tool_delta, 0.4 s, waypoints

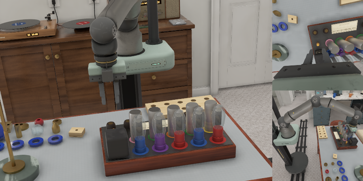R -114 483 1065, 0 100 0, 100 0 8, 30. Base. Camera 675, -3 39 92, 100 7 0

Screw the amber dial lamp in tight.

R578494463500500500500 B500500500
